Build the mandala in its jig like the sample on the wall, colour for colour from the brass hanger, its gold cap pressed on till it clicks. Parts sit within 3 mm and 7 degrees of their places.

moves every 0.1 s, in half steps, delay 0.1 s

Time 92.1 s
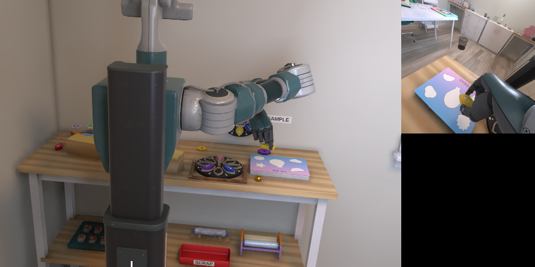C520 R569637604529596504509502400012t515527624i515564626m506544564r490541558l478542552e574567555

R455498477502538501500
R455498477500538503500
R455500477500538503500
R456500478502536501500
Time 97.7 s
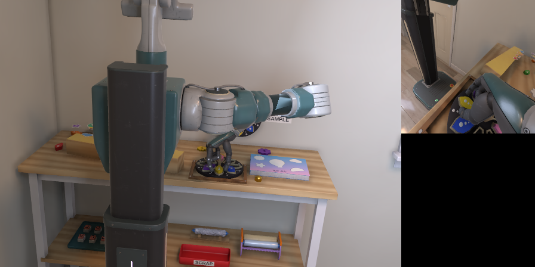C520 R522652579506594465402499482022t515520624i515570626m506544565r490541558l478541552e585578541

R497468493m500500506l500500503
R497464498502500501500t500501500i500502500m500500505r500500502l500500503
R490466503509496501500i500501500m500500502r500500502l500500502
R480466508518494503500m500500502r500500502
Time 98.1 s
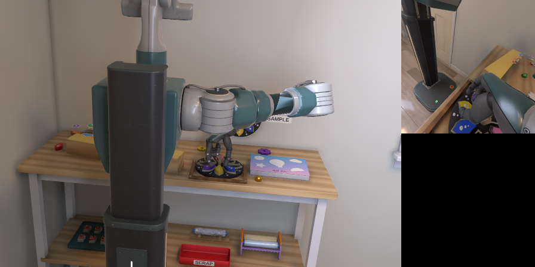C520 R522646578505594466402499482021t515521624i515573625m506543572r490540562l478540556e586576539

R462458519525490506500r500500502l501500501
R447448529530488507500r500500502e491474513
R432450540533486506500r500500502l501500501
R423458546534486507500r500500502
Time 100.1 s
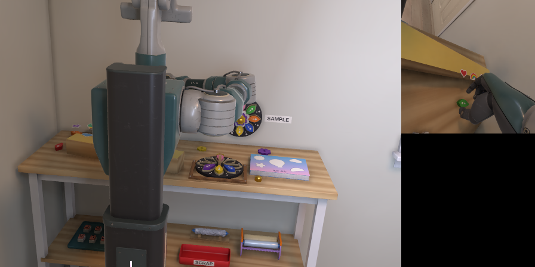C520 R447642629482594529422505438022t515521624i515573625m506543574r490540566l478539559e533582581

R459536530498490503500
R476524517498492503500
R488510506
hold
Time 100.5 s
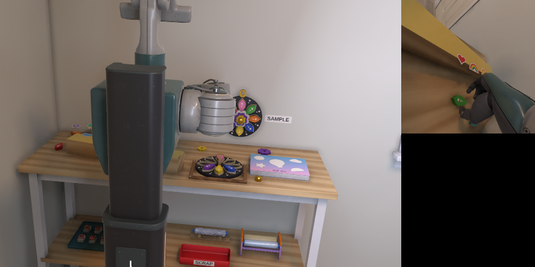C520 R437650636477594525427501432022t515521624i515573625m506543574r490540566l478539559e515590583

hold
hold
hold
R500500497
hold
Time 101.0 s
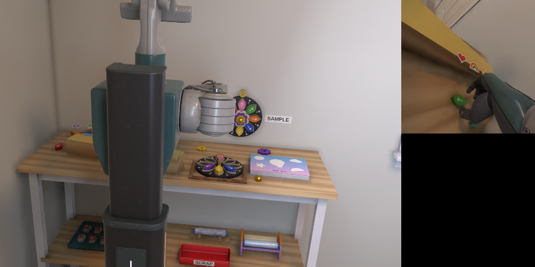C520 R436650636477594525427501432022t515521624i515573625m506543574r490540566l478539559e514590583

R502500497
R505500496500502500500
R508500496500504500500
R511500495500504500500
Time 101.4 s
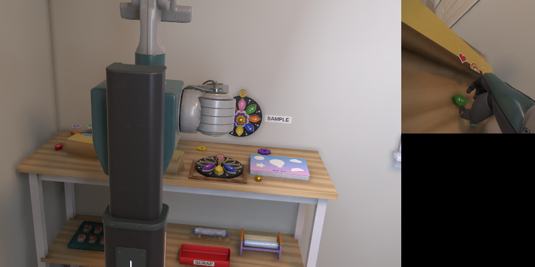C520 R437651636477594525426500432022t515521624i515573625m506543574r490540566l478539559e515590582

R506502495
R501506496
R500510497
R498512499
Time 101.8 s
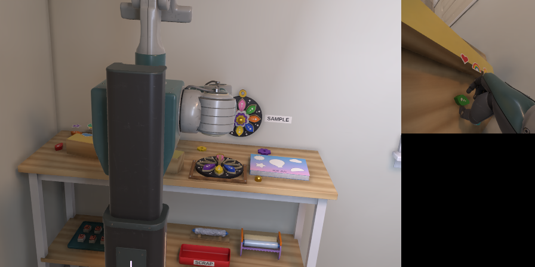C520 R439651636478594526425500433022t515521624i515573625m506543574r490540566l478539559e518591582

R498512499
R500512497
R500510497
R500508497
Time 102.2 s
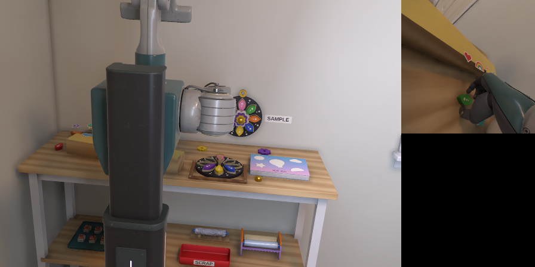C520 R439654636478594525425500433022t515521624i515573625m506543574r490540566l478539559e517592582

R497508498
R497508498
R498506499
R500506497
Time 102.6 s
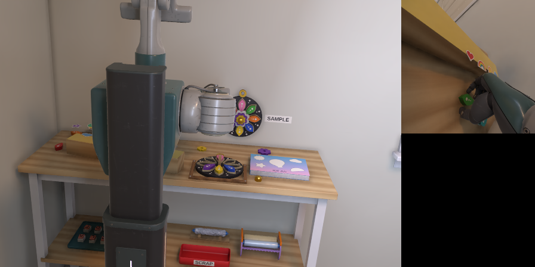C520 R438656636478594525425500433022t515521624i515573625m506543574r490540566l478539559e517593582

R500500497t500499500
hold
hold
hold
hold
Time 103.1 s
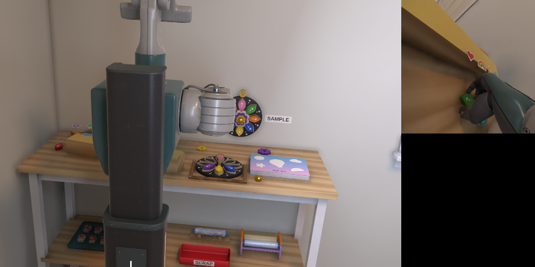C520 R439656636478594526425500433022t515521624i515573625m506543574r490540566l478539559e517593582

Rt500499501
R497498498
hold
R494498498t500504500i500496500
Rt500507499
Ri500496500
Rt500505500i500496500
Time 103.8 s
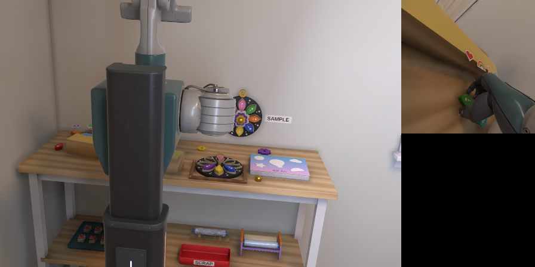C520 R438656636478594525425500433019t515523625i515571625m506543574r490540566l478539559e516593582

Rt500503500i500496500
Rt500503500i500496500
R500500497t500504500i500496500
Rt500503499i500497499
Rt501507498i501493498m500500497r500500497l501500498
hold
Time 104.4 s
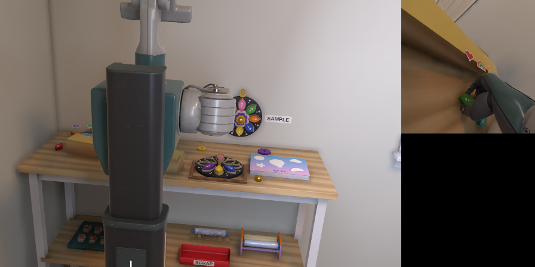C520 R438656636478594526425500433012t515528624i515567625m506543574r490540566l478539559e516593582

Rt501507499m500500497r500500497l501501497
Rm500500497r500500497
Rm500500497r500500497l500500498
Rm500500497r500500497l500500498
hold
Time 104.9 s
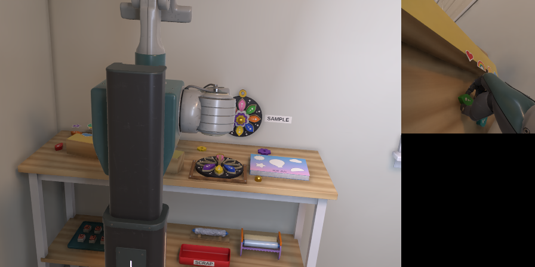C520 R438656636478594525425500433011t515529624i516567625m506544569r490540562l479540556e516593582

R504494495502498501500i500493499m500500497r500501498l500501498
R515482493502490501500
R533468489500482503500
R554454480500474503500t500507498m500501499r500501498l500501499
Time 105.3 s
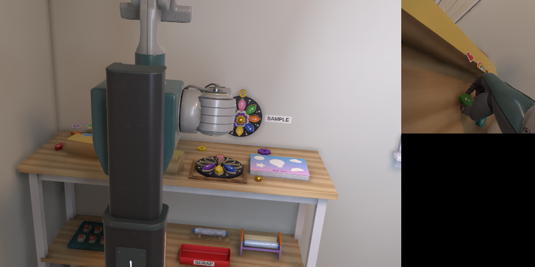C520 R439654635476594525428501431011t515529625i515567625m506544566r490540559l478541554e518593582

R576448473500468503500
R591452467500466503500
R599466465500466503500
R599484465500468503500
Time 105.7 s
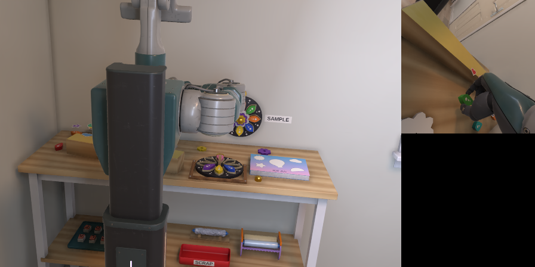C520 R454644630469593520444500417012t515529624i515567626m506544565r490541558l478542553e530588581

R599496465500468503500
R599500465499466502500
R599500465499466502500
R597502464499466502500
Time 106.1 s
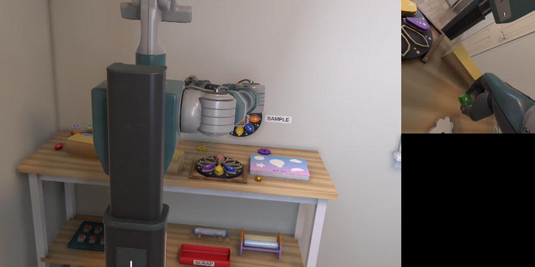C520 R476642623463592513466499406012t515529624i515567626m506544565r490541558l478542553e545587576

R599502465499466502500
R599502465499466502500
R599502465499468502500
R599502465499468502500
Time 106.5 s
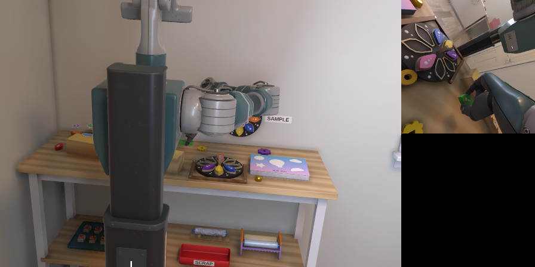C520 R498642615459591503490499400012t515529624i515567626m506544565r490541558l478542553e556587570

R599502465499466502500e535486479
R596504466499466502500e531472481
R592508468497466500500e523464482
R583516471497466500500e514464491
